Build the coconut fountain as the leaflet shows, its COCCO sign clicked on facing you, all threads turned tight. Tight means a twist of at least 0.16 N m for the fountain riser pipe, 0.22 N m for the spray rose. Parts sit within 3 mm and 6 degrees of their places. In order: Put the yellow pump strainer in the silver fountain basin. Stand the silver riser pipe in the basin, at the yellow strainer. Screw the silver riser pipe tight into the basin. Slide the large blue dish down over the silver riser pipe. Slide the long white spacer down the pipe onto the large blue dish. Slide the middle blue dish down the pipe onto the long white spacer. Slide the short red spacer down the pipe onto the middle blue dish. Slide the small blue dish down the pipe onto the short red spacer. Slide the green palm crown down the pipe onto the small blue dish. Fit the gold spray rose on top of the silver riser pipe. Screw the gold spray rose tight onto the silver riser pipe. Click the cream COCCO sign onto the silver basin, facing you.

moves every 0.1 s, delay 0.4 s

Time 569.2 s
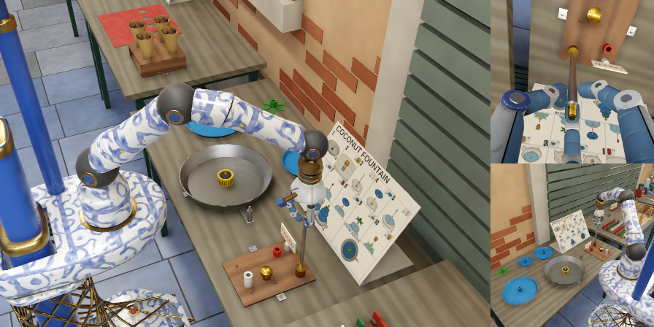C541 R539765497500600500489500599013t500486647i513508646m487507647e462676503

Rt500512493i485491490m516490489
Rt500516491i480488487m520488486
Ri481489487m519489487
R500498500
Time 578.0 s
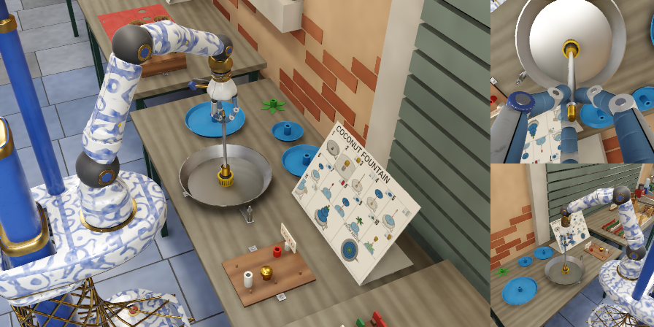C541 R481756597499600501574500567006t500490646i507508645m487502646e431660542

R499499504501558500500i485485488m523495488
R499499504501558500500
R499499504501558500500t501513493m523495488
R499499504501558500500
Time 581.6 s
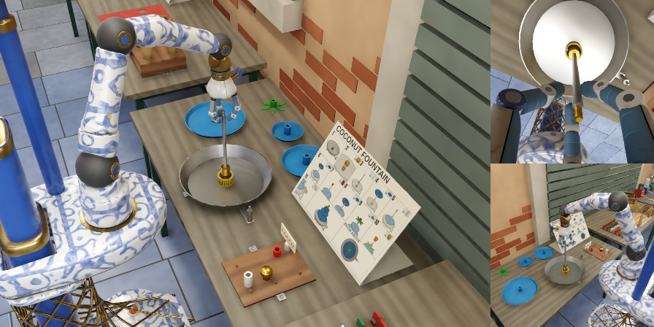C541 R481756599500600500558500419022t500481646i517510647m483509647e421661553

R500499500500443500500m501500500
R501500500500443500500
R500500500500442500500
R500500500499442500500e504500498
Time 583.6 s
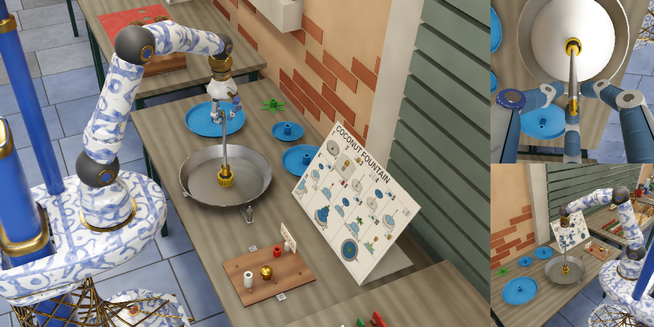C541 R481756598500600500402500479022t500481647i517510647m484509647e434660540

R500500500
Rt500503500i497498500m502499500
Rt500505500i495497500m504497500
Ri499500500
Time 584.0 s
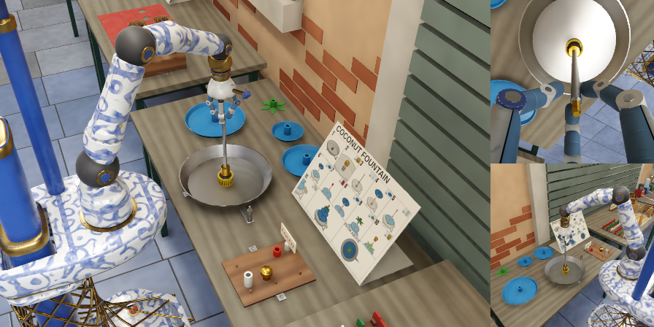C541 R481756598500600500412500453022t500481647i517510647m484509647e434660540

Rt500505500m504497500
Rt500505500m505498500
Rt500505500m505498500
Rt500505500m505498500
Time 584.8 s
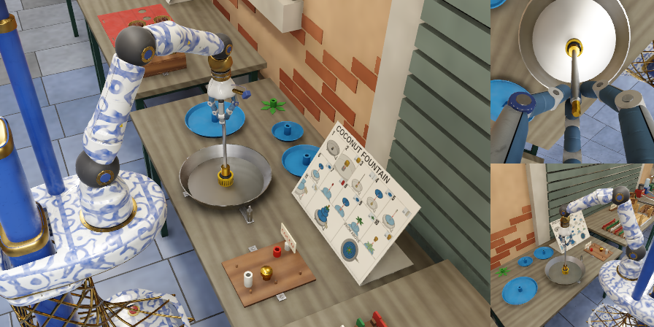C541 R481756599500600500412500453009t500490647i516510647m492505647e434660540

Rt500516491i480488488m517490486
R500499500500503500500m516491488
R500499499500516500500t500514492
R500499499500531500500m515492488
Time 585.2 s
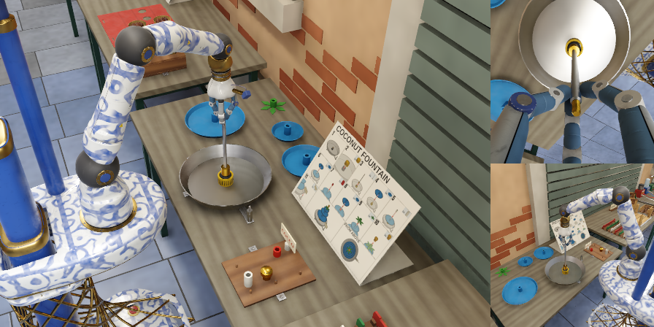C541 R481756599500600500412500453004t500492646i514509647m495502646e434660540

R500499499500544500500
R499499499500553500500t500516491i478488486m518491487
R498499499501557501500t500518489i475487484m519490485
R497499499501558501500t500520487i473486482m521489483
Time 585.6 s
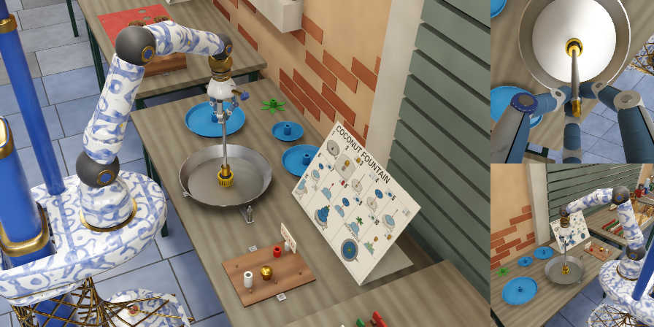C541 R481756599500600500403500475004t500492646i515509647m496502645e434660541

R497499499500558501500t500521487i472487482
R496499499500558501500i473488482
R494499500500558501500m520489484
R493499501500558501500
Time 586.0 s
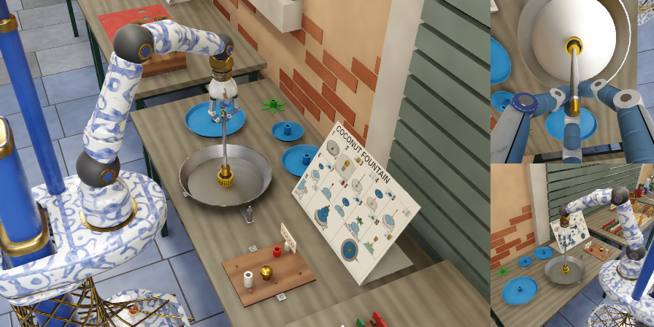C541 R482756599500600501416500554003t500491646i515507646m496502645e432660543

R493499502501558501500i474486482m522488481
R492499503501558501500
R492499504501558501500
R492499506501558501500e490500508
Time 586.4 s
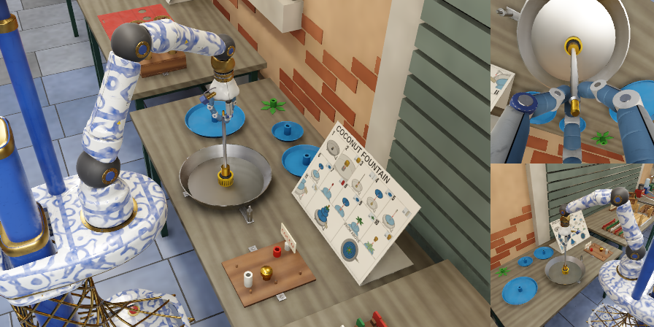C541 R483756597500600500497500600003t500491646i514507646m496502645e430660545

R493499507501558501500
R494499508501558501500
R496499509501557500500
R497499509501557500500
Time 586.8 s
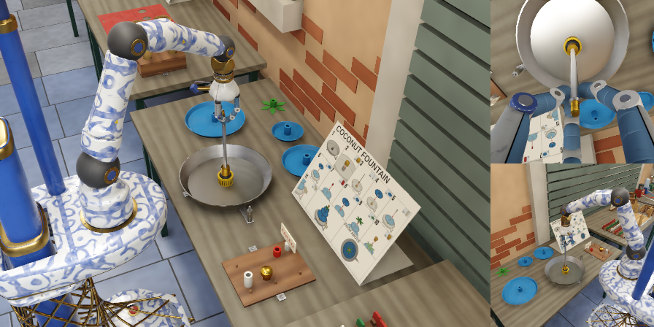C541 R483756596500600500567500574003t500491646i513508646m495501645e427660547

R498499508502558500500
R500498507502558499500t500520487i484480484
R500498505501558499500
R500498505501558500500i486479485m527492481
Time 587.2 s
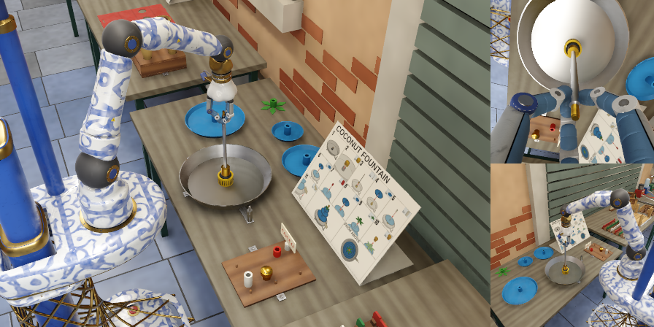C541 R481756597499600500600501498004t500492646i505513644m492497645e424660550

R500498504501557500500i486478485e491503511
R500498503500557500500
R500498503500558500500
R500498502500558500500
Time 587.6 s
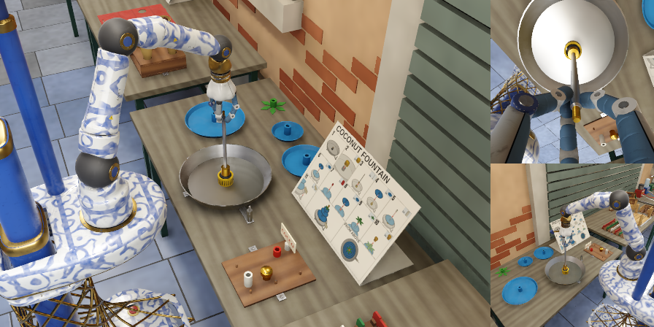C541 R481756598499600501554501416004t500493646i504515644m492498645e421661553

R499498502500558500500
R499499502500556500500
R499498501500549500500i483479484
R499498501500540500500e490506512
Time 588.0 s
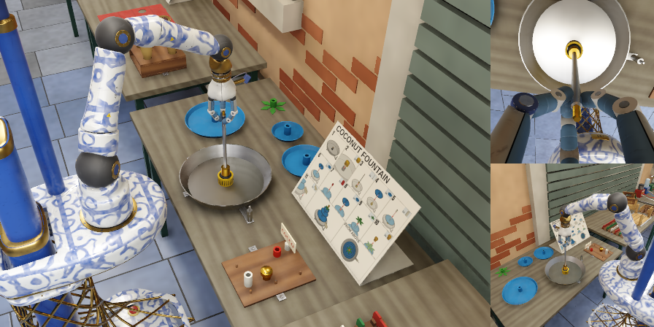C541 R481756598500600501482501402004t500493646i505514645m492499645e418662557

R498499501500523500500
R498499501500508500500
Ri481481483
hold
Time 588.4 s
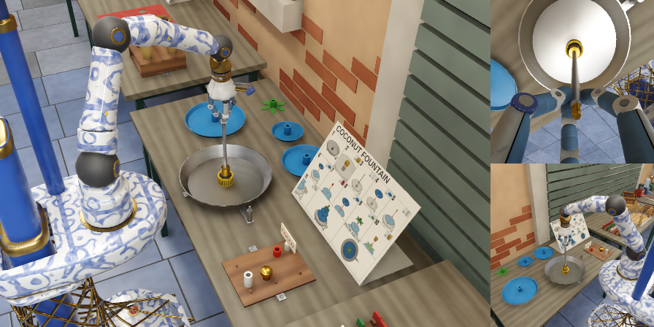C541 R482756598500600500421500439004t500492646i507513645m493499645e414665562

Rt500516491i484487488m520493487
R498498501t500505497i494495497m507497496e497501503
Rt500499500i501500500m499500500e496502505
R498498501t500499500i501500500m499501500
Rt500499500i502500500m499501500
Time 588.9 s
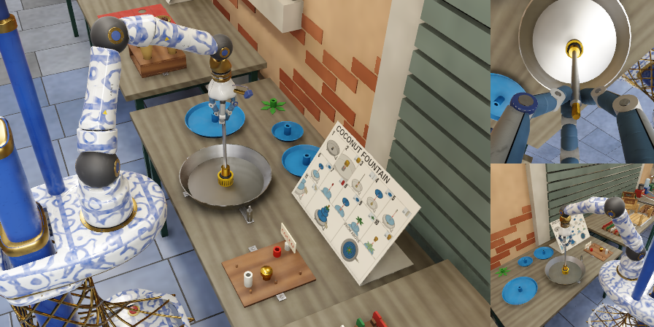C541 R482756598500600500417501444004t500492646i508512645m493499645e414665563

Rt500498499i502500499m499501499
R500499500500497500500t500494500i505501500m495505500
R500499500500484500500t500493500i509501501m494507501
R500500500499469500500i508499501m495507501
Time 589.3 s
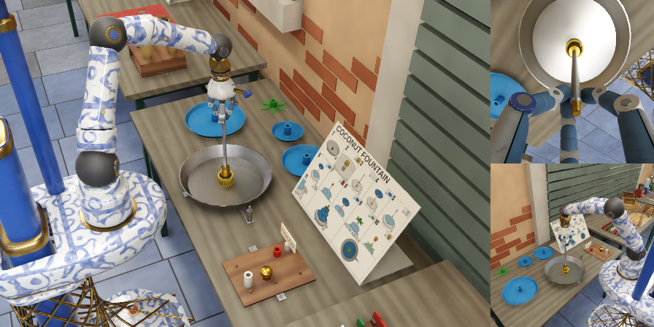C541 R481756599500600500417500444009t500489647i510514646m490500646e413665564

R500500499499456500500i504497501m497505501
R501500499500447500500t500499500i500497500m499503500
R501500500500444500500i498497500
R500500500500443499500
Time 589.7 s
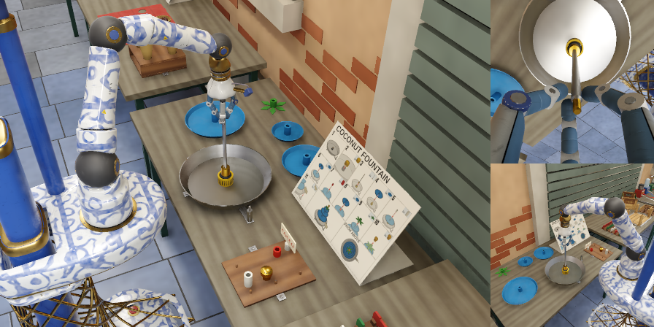C541 R481756599500600500433500426021t500483647i517514646m485506646e414665562

R500499500500443499500m499501500
R500499499500443500500i499499500
R500500500500442500500
R500500500500442500500
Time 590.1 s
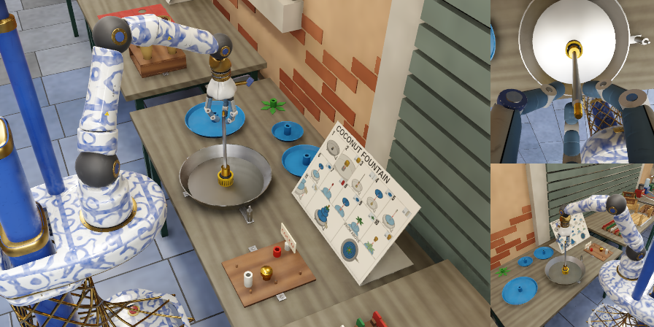C541 R481756599500600500508500400021t500482647i517511646m484508646e418662557

R500500500500443500500
R500500500500443500500
R500500500500443500500m501500500
R500500500500443499500e504500496
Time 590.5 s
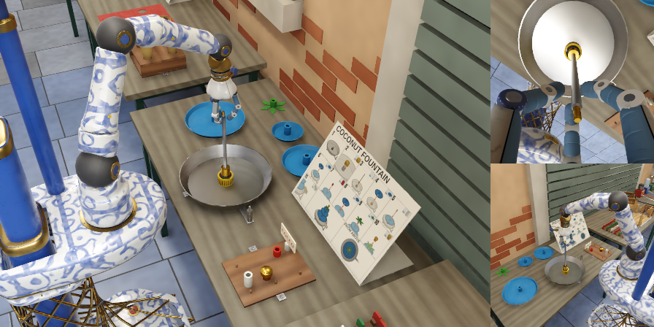C541 R481756599500600501581500442021t500482647i516510646m483509646e421661553

R501500500500443499500m502500500
R500500500499442500500m501500500
R500499499499442500500
R500500500500443500500
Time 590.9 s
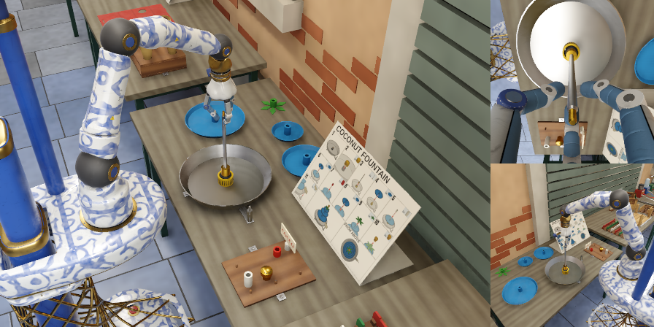C541 R481756599500600501599500513022t500482647i516510646m483509646e424660550

R500500500500443500500
R500500500500443499500
R500500500500443499500
R500500500499443500500
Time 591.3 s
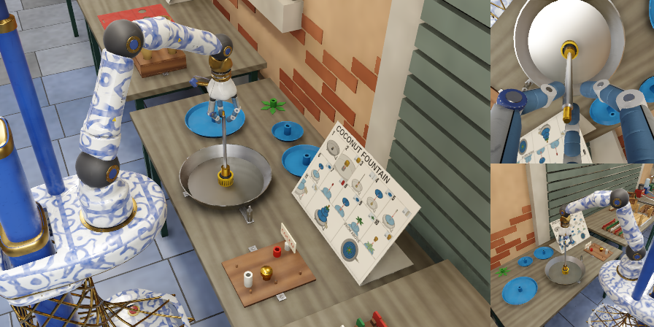C541 R481756598499600501545500589021t500482647i516510646m484509646e427660547

R501500500499442500500
R501500500500442499500
R500499500500443499500
R499499500499443500500
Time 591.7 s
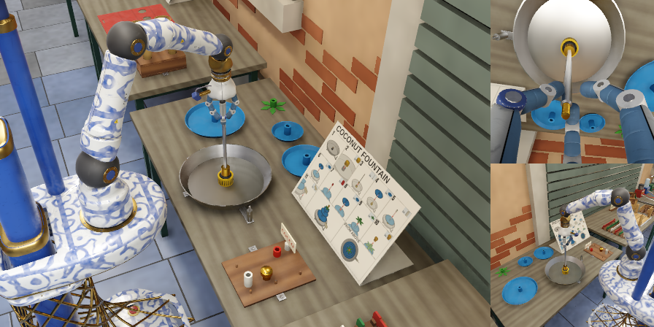C541 R481756598499600501472499596021t500481647i516510646m484509646e429660545

R500500500499443500500e503500497
R500500500500444500500
R500500500500451499500
R500500499500461499500
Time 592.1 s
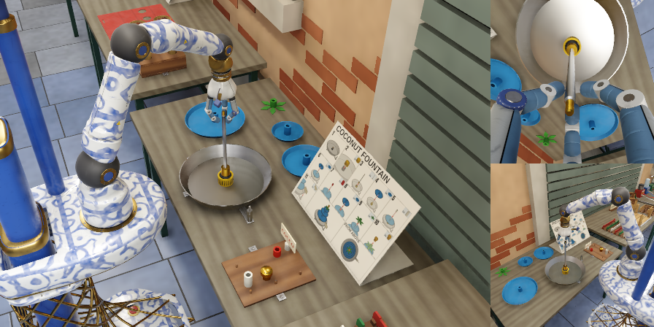C541 R481756599499600500405500530021t500481647i516510646m484509646e432660543

R500500500500478500500
R500500500
R500500500500499500500
hold
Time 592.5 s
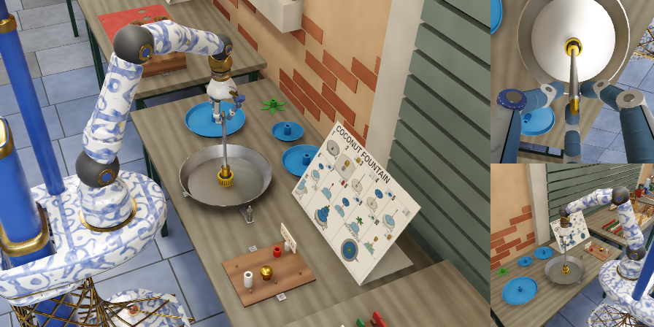C541 R481756598500600500409500459021t500481647i516510646m484509646e433660541

Rt500503500i498498500m502499500
Rt500505500i496497500m504498500
Rt500505500i500499500m504498500
Rt500505500i501500500m504497500
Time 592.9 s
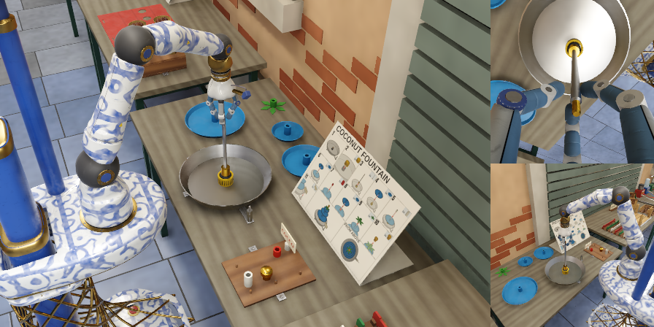C541 R481756599500600500412500453021t500481647i516510647m484509646e434660541

Rt500505500m504497500
Rt500505500m504497500
Rt500505500m505498500
Rt500500499m505498500
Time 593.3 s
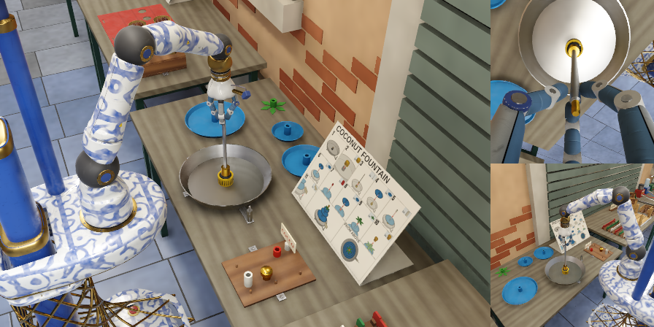C541 R481756599500600500412500453013t500488647i516509647m488507647e434660541

Rm505497500
Rt500506497i494497497m504497497
Rt500514493i484491491m513492490
Rt500518491i480488488m517490486
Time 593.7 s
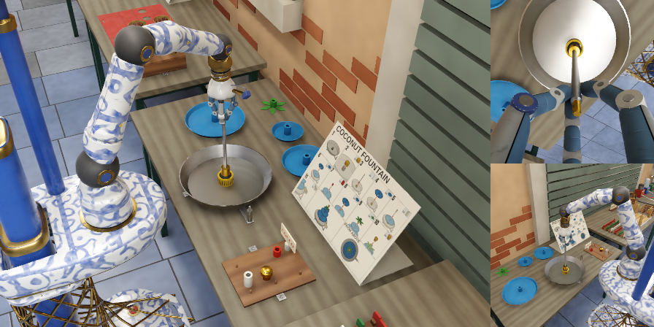C541 R481756599500600500412500453009t500491647i517510647m493505647e434660541

R500499499500503500500t500516492m516491488
R500499499500516500500
R500499499500531500500t500516491i480487488m517491488
R500499499501544501500t500518489i477486485m519489485
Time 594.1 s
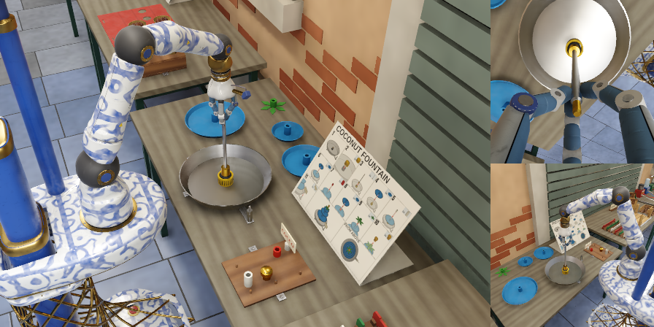C541 R481756599500600500412500453004t500493646i515509646m495502645e434660541

R499499499501553501500t500520487i474486483m521488483
R498499498500558501500t500521487i473487482
R497499498500559501500
R496499498500558501500i472489482m519488484
